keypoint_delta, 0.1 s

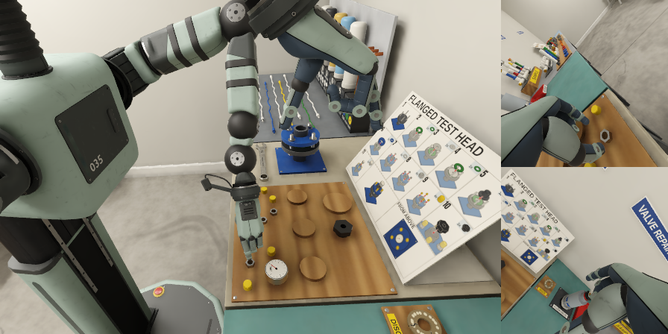R 80 146 276, -1 100 0, 99 1 -12, 61, tips 13 -11 103, 13 89 104, 5 37 62, -9 34 56. L -39 516 396, 0 100 0, -17 0 98, 21, tips 12 -16 104, 13 -63 105, 5 -36 62, -8 -34 55. Base. Camera 573, -4 59 81, 100 6 0

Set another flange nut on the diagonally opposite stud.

R500500500504500500496500501t500500500i500499501m500500500r500500500 L502511497501499505499499495t500500500i500500500m500500500r500500500 B500500500
